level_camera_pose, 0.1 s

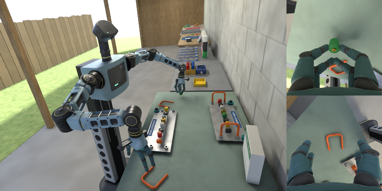R -85 587 600, 1 100 0, -63 0 77, 112, tips 18 -65 131, 19 65 131, -19 65 131, -19 -65 131. L 242 706 1491, -18 98 -9, 39 -1 -92, 21, tips 19 18 130, 19 -19 131, -19 -6 126, -19 5 126. Base. Camera 1607, -5 43 90, 99 12 0
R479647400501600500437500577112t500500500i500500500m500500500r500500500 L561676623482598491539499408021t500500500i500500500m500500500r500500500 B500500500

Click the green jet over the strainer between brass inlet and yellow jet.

Rt500501500i500499500 L553672606482598495517499401006t500477490i500534482m500518489r500482489
